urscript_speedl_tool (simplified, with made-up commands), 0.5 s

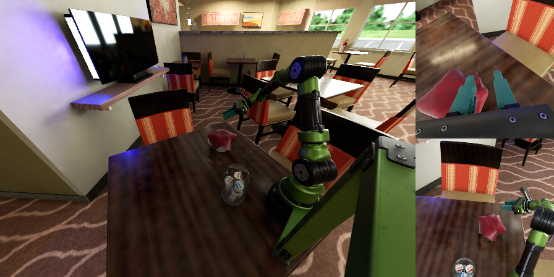R 105 387 734, -82 58 6, 7 0 100, 32. Camera 1385, 0 61 80, 100 0 0

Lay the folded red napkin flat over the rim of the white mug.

speedl(in_tool([0.026, 0.032, -0.052, 0.00, 0.00, 0.00]), a=5)
rq_move(168)
